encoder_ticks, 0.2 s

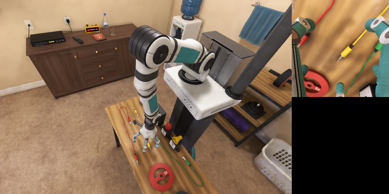R joints -15 59 136 -4 -22 -145, 337 80 80, 11 6 -99, -95 29 -9, 134, tips 0 -75 147, 71 -23 147, 44 60 147, -44 60 147, -71 -23 147. Torso joints 845. Base. Camera 555 425 931, -32 -60 -73, -91 41 6
1882,2719,3593,1999,1802,401,134,0,-75,147,71,-23,147,44,60,147,-44,60,147,-71,-23,147,845,0,0,2048

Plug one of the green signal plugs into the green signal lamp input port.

1884,2701,3589,1989,1855,464,118,0,-70,147,61,-20,147,38,51,147,-38,51,147,-61,-20,147,845,0,0,2048
